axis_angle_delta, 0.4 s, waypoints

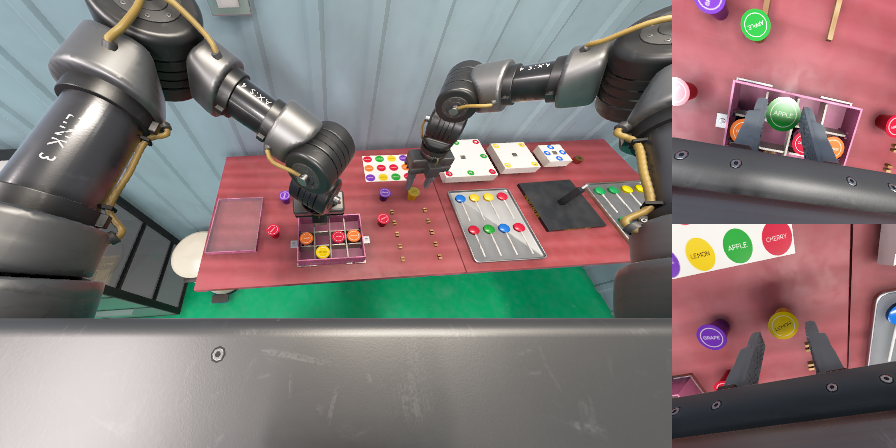R 568 -248 65, 0 0 -100, 10 -100 0, 46. L 447 41 88, 35 3 -94, 7 -100 0, 36. Base. Head 0 60. Camera 117 1 598, 50 0 -86, 0 -100 0

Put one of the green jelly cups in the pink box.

right position: -0.1 0.0 -0.6; rotation: -0.02 -0.05 1.00 0.6
left position: 0.0 -0.1 -0.9; rotation: 0.10 0.97 0.21 0.2; gripper: 3.5
base: 0.0 0.0 0.0
